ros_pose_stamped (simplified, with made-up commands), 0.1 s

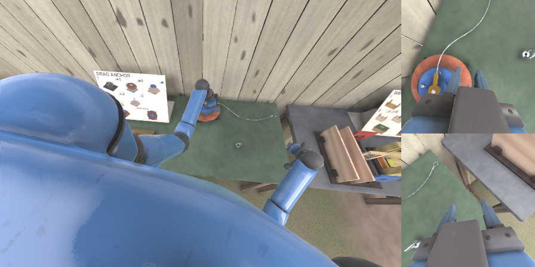R 565 -294 157, 64 -10 -76, -15 -99 0, 59. L 631 201 135, 29 -35 -89, -81 -59 -3, 34. Base. Camera 87 30 831, 41 22 -88, 47 -88 0
right_pose: {position: {x: 0.5649, y: -0.2939, z: 0.1568}, orientation: {x: 0.936, y: -0.073, z: 0.344, w: 0.026}}
right_gripper: {position: 0.0591}
left_pose: {position: {x: 0.6308, y: 0.2012, z: 0.1348}, orientation: {x: 0.864, y: -0.445, z: 0.215, w: 0.094}}
left_gripper: {position: 0.0338}
base: {forward: 0.0000, left: 0.0000, turn_left: 0.000}

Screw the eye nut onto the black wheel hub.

right_pose: {position: {x: 0.5646, y: -0.2937, z: 0.1570}, orientation: {x: 0.936, y: -0.073, z: 0.344, w: 0.026}}
left_pose: {position: {x: 0.6056, y: 0.1552, z: 0.1288}, orientation: {x: 0.868, y: -0.460, z: 0.172, w: 0.074}}
